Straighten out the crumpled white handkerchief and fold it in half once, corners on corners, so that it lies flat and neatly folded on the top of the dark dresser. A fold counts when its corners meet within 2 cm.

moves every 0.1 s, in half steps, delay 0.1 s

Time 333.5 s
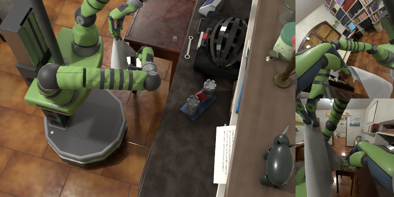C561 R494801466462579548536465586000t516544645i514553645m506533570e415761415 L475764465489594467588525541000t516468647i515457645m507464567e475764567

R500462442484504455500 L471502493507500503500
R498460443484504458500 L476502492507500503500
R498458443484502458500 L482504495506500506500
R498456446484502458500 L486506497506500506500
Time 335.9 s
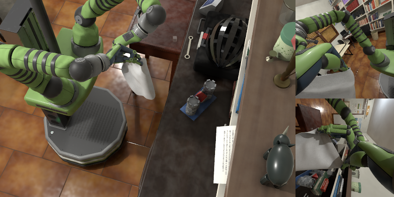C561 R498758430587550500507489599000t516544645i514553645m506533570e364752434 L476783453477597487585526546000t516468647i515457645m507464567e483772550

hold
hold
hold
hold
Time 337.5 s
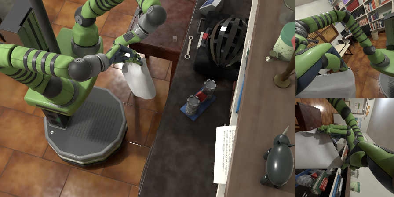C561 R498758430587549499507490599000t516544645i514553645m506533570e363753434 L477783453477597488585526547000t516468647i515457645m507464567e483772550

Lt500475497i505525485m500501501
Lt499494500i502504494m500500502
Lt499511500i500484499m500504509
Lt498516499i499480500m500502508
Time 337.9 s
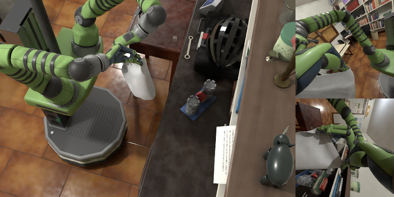C561 R498758430587549499507490599000t516544645i514553645m506533570e363753434 L477783453477597488585526547000t517467647i515455645m506464568e483772550

Lt498518499i500480499
Lt498509499i500490499m500500504
Lt499503500i501498499
Li500502501m501500503
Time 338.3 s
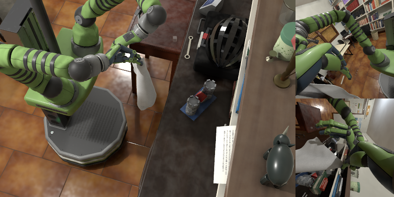C561 R498758430587549499507490599000t516544645i514553645m506533570e363753434 L477783453477597488585526547017t516482647i515434643m506467574e483772550

hold
Li500501500
Lm500500503
hold
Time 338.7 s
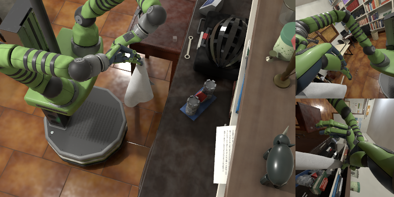C561 R498758430587549499507490599000t516544645i514553645m506533570e363753434 L477783453477597488585526547016t517482647i515436644m507467575e483772550

L502496511501496502500
L507492522502492503500t498500500m500500503
L519484543504482509500
L529476560506474513500t498500499m500500504
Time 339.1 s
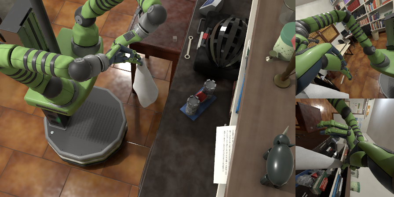C561 R498758429587549499507490599000t516544645i514553645m506533570e363753434 L477783454477596488583526548016t517483647i515436644m506467576e483772551

L537478569508468516500
L537484566509464518500
L533494553509462520500t499502499m500499504
L526500538509460520500
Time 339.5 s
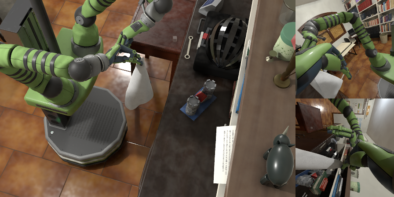C561 R498758430587549499507490599000t516544645i514553645m506533570e363753434 L483779464471595487571531563014t516481647i515436644m506467578e482769564

L521504527510460522500
L518506524512460521500
L518508524512460521500
L518510524511460519500
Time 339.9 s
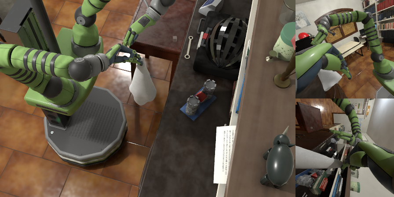C561 R498758430587549499507490599000t516544645i514553645m506533570e363753434 L487780470462591485550534580014t517480647i515435644m506466580e479767574

L520512523509460520500
L519512521509460520500
L520512523509460520500
L520512523511460519500
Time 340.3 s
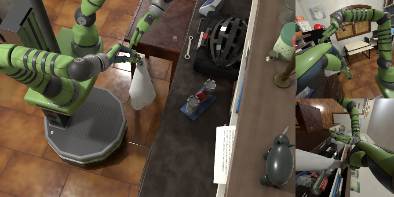C561 R498758430587549499507490599000t516544645i514553645m506533570e363753434 L490782473455587481525533591014t517480647i515435644m506466580e474764582

L518512524511460519500
L517512522511460519500m500500502
L518512524509460520500
L518512524509460520500
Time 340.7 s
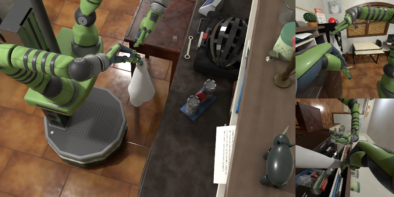C561 R498758430587549499507490599000t516544645i514553645m506533570e363753434 L494784476450583474498528596014t517480647i515435644m506466581e467761588

L518512524509460520500
L517512522511460519500
L517510522511460519500
L517510522511462519500t499503498
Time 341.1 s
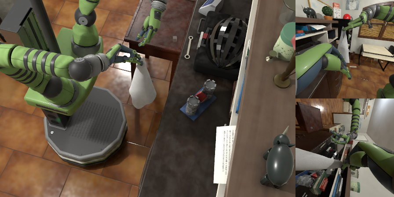C561 R498758430587549499507490599000t516544645i514553645m506533570e363753434 L497786479447578467472521594014t517480647i515435644m506466581e459758592

L513510520508466516500
L508508516506474513500
L504504509504484507500
hold
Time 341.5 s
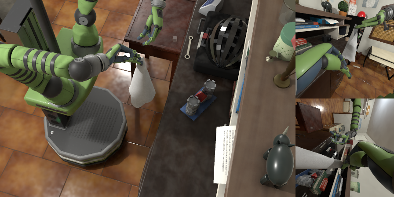C561 R498758430587549499507490599000t516544645i514553645m506533570e363753434 L500788482446574460451512586012t517478647i515435644m506466581e453756594

hold
hold
hold
hold
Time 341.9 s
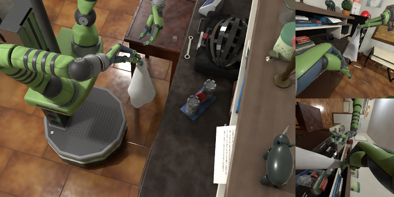C561 R498758430587549499507490599000t516544645i514553645m506533570e363753434 L501788483447574459448510585012t517478647i515435644m506466581e452755595

hold
L497498499
hold
hold
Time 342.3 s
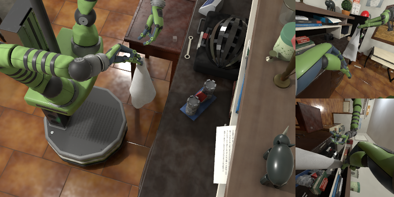C561 R498758430587549499507490599000t516544645i514553645m506533570e363753434 L501788483447574459449510585012t517478647i515435644m506466581e452755595

hold
hold
hold
hold
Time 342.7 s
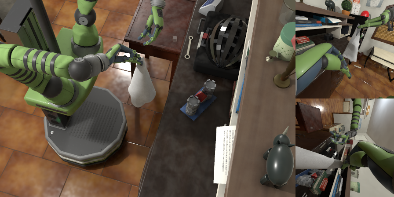C561 R498758430587549499507490599000t516544645i514553645m506533570e363753434 L501788482447574459449510585012t517478647i515435644m506466581e452755595

hold
hold
hold
hold
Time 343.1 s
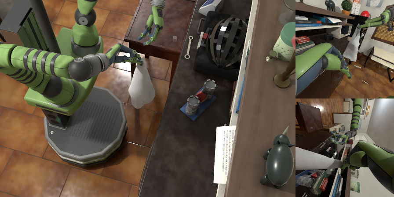C561 R498758430587549499507490599000t516544645i514553645m506533570e363753434 L501788482447574459449510585012t517478647i515435644m506466581e452755595

hold
hold
hold
hold
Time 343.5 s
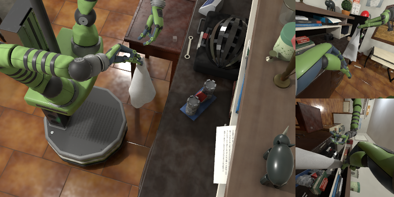C561 R498758430587549499507490599000t516544645i514553645m506533570e363753434 L501788482447574459449510585012t517478647i515435644m506466581e452755595

hold
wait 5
R496494501499496496500 L496492501500494500500
R493490500499492488500 L496486501500486500500
R488486501497486478500 L493476500500476500500
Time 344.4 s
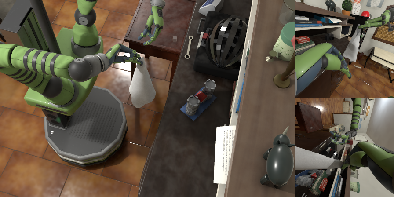C561 R498758430588548500506490599000t516544645i514553645m506533570e363753434 L501787482447574458447510584012t517478647i515435644m506466581e452755595

R484482501496480469500 L490468499500470500500
R483480500497478463500 L490468499500470500500
R484478498496476462500 L494476499500476500500
R484476498496476462500e503502493 L497486499
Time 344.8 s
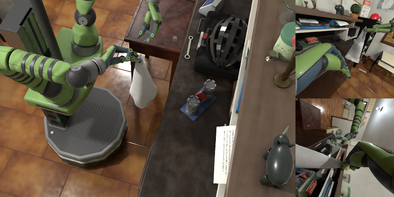C561 R496754430594532509493492599000t516544645i514553645m506533570e362753433 L500782481455574450434510574012t517478647i515435644m506466581e443753596

R487478499497476463500 L498492501499494498500
R489482498497480471500
R493488500497486478500e503504479
R494492502498492487500e499506481
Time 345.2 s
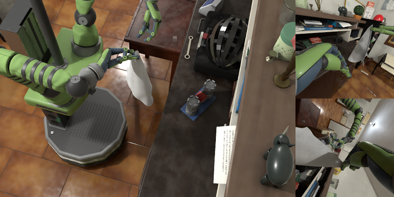C561 R494750430597513522479497598000t516544645i514553645m506533570e362754432 L500781481457574448431511571012t517478647i515435644m506466581e440753596

hold
hold
hold
hold
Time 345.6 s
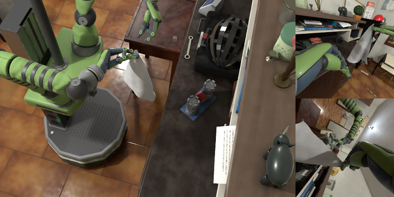C561 R494749430597509524476498597000t516544645i514553645m506533570e362754429 L500781481457574448431511571012t517478647i515435644m506466581e440753596

Lm500500502
hold
hold
hold
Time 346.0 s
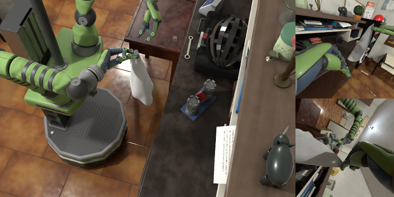C561 R494749430597509524476498597000t516544645i514553645m506533570e362754429 L500781481457574448431511571012t517478647i515435644m506466582e440753596

hold
hold
hold
hold
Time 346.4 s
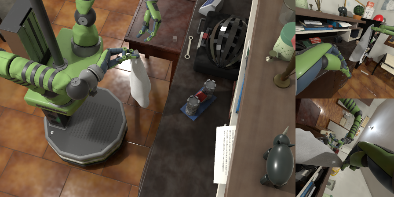C561 R494749430597509524476498597000t516544645i514553645m506533570e362754429 L500781481457574448431511571012t517478647i515435644m506466582e440753596

hold
hold
hold
hold
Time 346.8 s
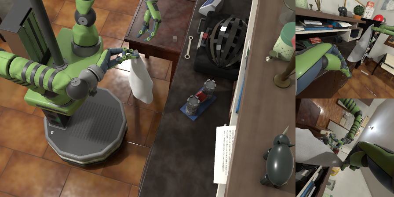C561 R494749430597509524476498597000t516544645i514553645m506533570e362754429 L500781481457574448431511571012t517478647i515435644m506466582e440753596

hold
hold
hold
hold
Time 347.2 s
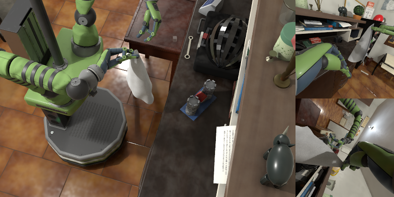C561 R494749430597509524476498597000t516544645i514553645m506533570e362754429 L500781481457574448431511571012t517478647i515435644m506466582e440753596

hold
hold
hold
hold
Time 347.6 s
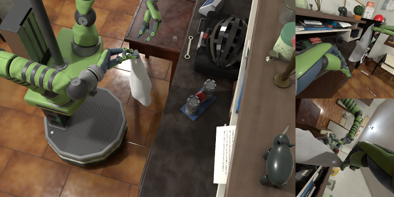C561 R494749430597509524476498597000t516544645i514553645m506533570e362754429 L500781481457574448431511571012t517478647i515435644m506466582e440753596

hold
Lm500500501
Lm500500501
Lm500500501
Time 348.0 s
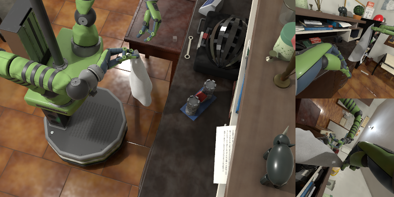C561 R494749430597509524476498597000t516544645i514553645m506533570e362754429 L500781481457574448431511571012t517478647i515435644m506466582e440753596

Lm500500501
Lm499500500
Lm499500500
Lm501500500
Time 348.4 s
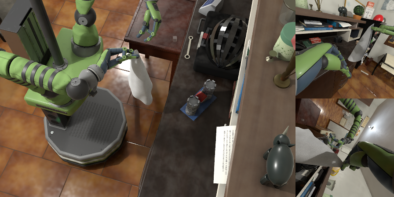C561 R494749430597509524476498597000t516544645i514553645m506533570e362754429 L500781481457574448431511571012t517478647i515435644m505466582e440753596

Lm500501500
Lt499505499m501500500
hold
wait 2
L495502496499494503500
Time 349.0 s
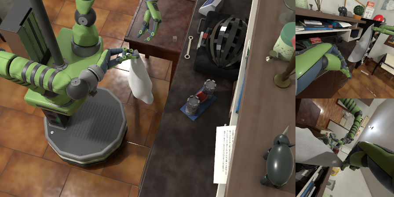C561 R494749430597509524476498597000t516544645i514553645m506533570e362754429 L500781481457574448431511571013t517479647i515435644m506466582e440753596

L492504488499488506500
L485506478498478511500
L480510470498472516500
L477510465498466518500
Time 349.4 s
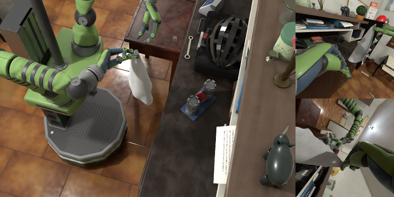C561 R494749430597509524476498597000t516544645i514553645m506533570e362754429 L499782479458572445426509567013t517479647i515435644m506466582e439752596

L477512462496464519500t499504498
L477512462496462519500
L477514462498462518500
L474514462499462520500
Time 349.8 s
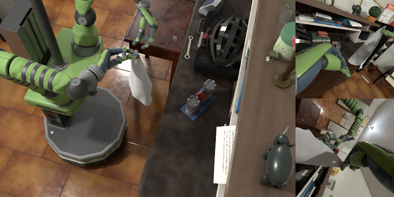C561 R494749430597509524476498597000t516544645i514553645m506533570e362754429 L496784472462566435414500550012t517478647i515435644m506466582e435752596

L474514462497462521500
L476512461496462519500
L476512461496462519500
L478512460498464518500
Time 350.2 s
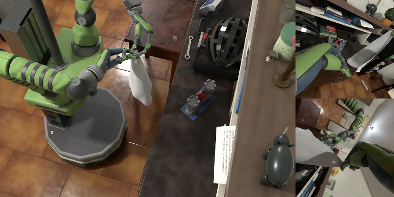C561 R494749430597509524476498597000t516544645i514553645m506533570e362754429 L492786465470562427405489530011t517477647i515435644m506466582e434751596

L478514457497468517500
L482516455498478511500
L484518451m499500501
L486520447
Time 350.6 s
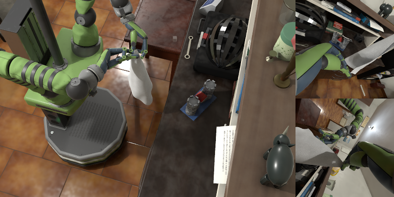C561 R494749430597509524476498597000t516544645i514553645m506533570e362754429 L489789457478558422403480512011t517477647i515435644m506466582e439752593

L487522448
L489518459
L493512471
L496506486
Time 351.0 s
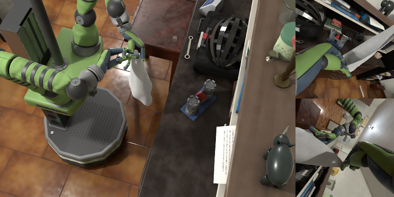C561 R494749430597509524476498597000t516544645i514553645m506533570e362754430 L487793448479558421403479511011t517477647i515435644m505466583e446752587

L497502495
Lt499506499
Lm500500499
hold
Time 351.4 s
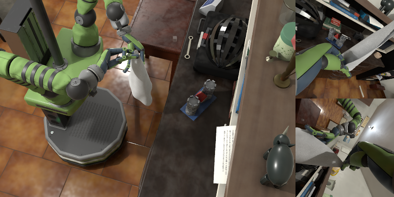C561 R494749430597509524476498597000t516544645i514553645m506533570e362754429 L487794446479558421403479510012t517477647i515435644m505466583e448752586

Lt499504499
hold
hold
L499498503
L501498504
Lt498503500m501500499
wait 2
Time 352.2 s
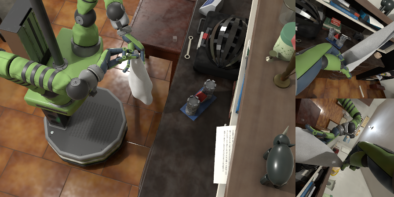C561 R494749430597509524476498597000t516544645i514553645m506533570e362754429 L487794446479558421403479510014t516480647i515435644m505466582e448752586

hold
hold
Lt500497499i500502500m500500501
Lt500495499i500505500
Lt499495499
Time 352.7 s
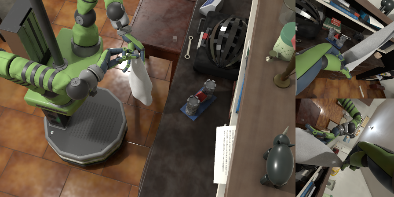C561 R494749430597509524476498597000t516544645i514553645m506533570e362754429 L487794446479558421403479510013t516479647i515436644m506466581e448752586

Lt499495499i500505500
Lt499495499i500505500
Lt499495499i500505500
Lt499495499i500505500
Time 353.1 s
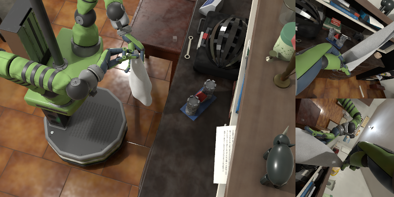C561 R494749430597509524476498597000t516544645i514553645m506533570e362754429 L487794446479558421403479510002t517471646i516442644m506466582e448752586

Lt499495499i500505500
Lt499495499i500505500
Lt498495499i499505500m501501499
Lt498495499i499506500
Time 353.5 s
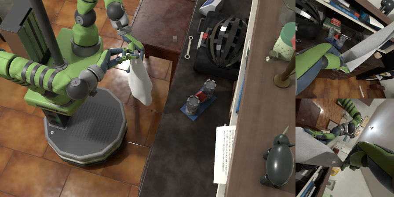C561 R494749430597509524476498597000t516544645i514553645m506533570e362754429 L487794446479558421403479510000t517465646i516447644m506466582e448752586

Li500507499
Lt499499500i501504499
Lt500487498i503515493m500500497
Lt501474496i504526487m500500496
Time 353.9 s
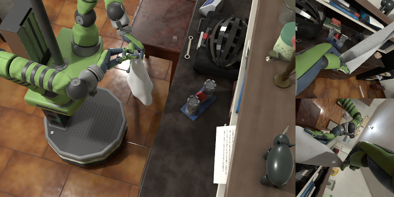C561 R494749430597509524476498597000t516544645i514553645m506533570e362754429 L487794446479558421403479510000t516464646i515448645m507466582e448752586

Lt501464492i505533481
Lm500500496
Lm500500496
Lm500500496
Lm500500496
Lm500500496
Lm500500496
Lm500500496
Lm500500496
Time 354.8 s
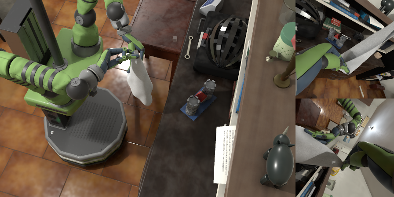C561 R494749430597509524476498597000t516544645i514553645m506533570e362754429 L487794446479558421403479510000t516463645i515448645m506465577e448752586

R499500498503502501500 L500498500501500497500
R497502492507506503500 L501498497501500494500m500500496
R498508482512512507500 L504498492505502489500
R497514471519518511500 L507498486509504484500m500500496
R500520461526524517500 L511498481511506481500
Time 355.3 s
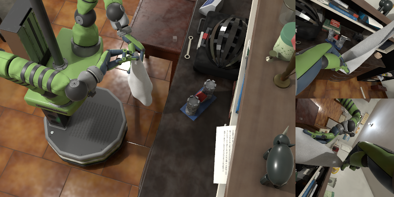C561 R494750428598510520481493598000t516544645i514553645m506533570e361755430 L488794445481560422402483511000t516463645i515448645m506465576e448753585

R500520457528528517500 L512500478512506478500m501500496
R500522454528530517500 L514500478512506478500
R499520455528530517500 L512498478512506478500m500500496
R500522454529530519500 L513498479512506478500m500500496
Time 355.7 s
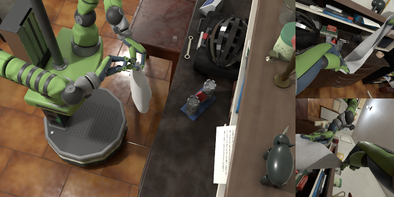C561 R494754419598517506498475597000t516544645i514553645m506533570e358755432 L490794441486567427401494514000t516463645i515448645m507466575e452753580

R500520454531530518500 L512498478512506478500e524506472
R500522454531530518500 L513498479512504478500m500500496
R500522454530530516500 L513496477510504476500
R501522456528528517500 L512496478512506475500
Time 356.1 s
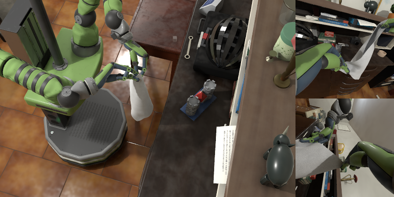C561 R495759410596528493518459589000t517545645i514554645m506533570e355755434 L493795437493574433402506517000t516463645i515448645m506466573e456754575

R501522456528528517500 L513496477512506475500m501500496
R500524454528530517500m500501497 L513496477512506478500
R500524454528530517500 L513494477512506478500
R500526454531530518500 L512494475512506478500m500500496
